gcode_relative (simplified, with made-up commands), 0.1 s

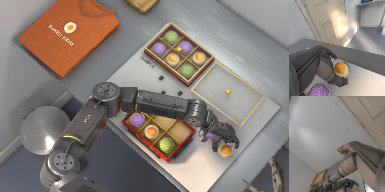R 518 -109 1135, 2 100 -3, 100 -2 5, 81, tips 13 -10 103, 18 89 104, 3 90 105, -11 90 102, -24 88 86. L 569 42 854, -20 -41 -89, -90 45 0, 42, tips 13 -1 104, 13 -76 105, 5 -36 62, -8 -34 55, -18 -32 50. Camera 155 -202 2333, 18 35 -92, 82 -57 -5

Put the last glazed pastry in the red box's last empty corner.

T2 G91 G1 X0.3 Y0.1 Z-2.3 A0.0 B0.0 C0.0 S41.0
T2 M100 (thumb) 0.0 -2.0 0.0
T2 M100 (index) 0.0 1.4 0.0
